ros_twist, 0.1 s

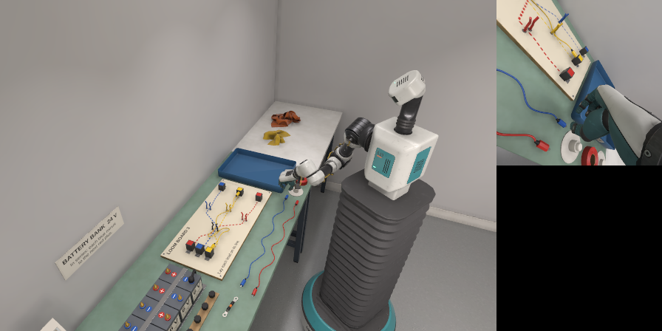R 214 -409 105, -25 -16 -96, 54 -84 0, 10, tips 15 29 124, 15 64 125, 6 43 74, -10 40 66, -22 39 60. Base. Camera 1111 564 1200, -45 -67 -58, -83 56 -1

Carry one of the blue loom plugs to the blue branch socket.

twist: {linear: {x: 0.007, y: -0.001, z: -0.002}, angular: {x: 0.00, y: 0.00, z: 0.00}}
gripper: {position: 0.010}
thumb: {thumb_x: 0.000, thumb_y: 0.000, thumb_z: 0.000}
index: {index_x: 0.000, index_y: 0.000, index_z: 0.000}
middle: {middle_x: 0.000, middle_y: 0.000, middle_z: 0.000}
ring: {ring_x: 0.000, ring_y: 0.000, ring_z: 0.000}
little: {little_x: 0.000, little_y: 0.000, little_z: 0.000}
cmd_vel: {linear: {x: -0.056, y: -0.052}, angular: {z: -0.04}}
